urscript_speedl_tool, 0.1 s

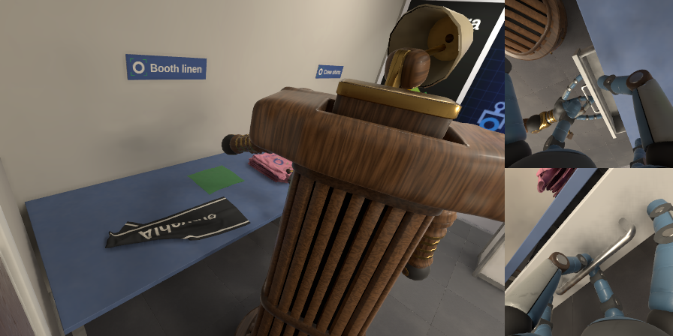R 552 999 1300, -67 17 73, 11 98 -13, 0, tips 0 -7 178, 118 0 176, 0 2 178, -120 0 175. L 382 764 1226, 0 100 0, -91 0 42, 46, tips 0 33 179, 146 0 157, 0 -33 178, -146 0 157. Base. Camera 1703, 7 47 88, 99 -14 0

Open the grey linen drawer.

speedl(in_tool([0.000, 0.014, -0.081, 0.00, 0.00, 0.00]), a=5) # right
rq_move(255) # right
set_thumb([0.000, 0.000, 0.000]) # right
set_index([0.000, 0.000, 0.000]) # right
set_middle([0.000, 0.000, 0.000]) # right
set_ring([0.000, 0.000, 0.000]) # right
speedl(in_tool([0.000, 0.000, 0.000, 0.00, 0.00, 0.00]), a=5) # left
rq_move(194) # left
set_thumb([0.000, 0.000, 0.000]) # left
set_index([0.000, 0.000, 0.000]) # left
set_middle([0.000, 0.000, 0.000]) # left
set_ring([0.000, 0.000, 0.000]) # left
set_base([0.000, 0.000, 0.00])
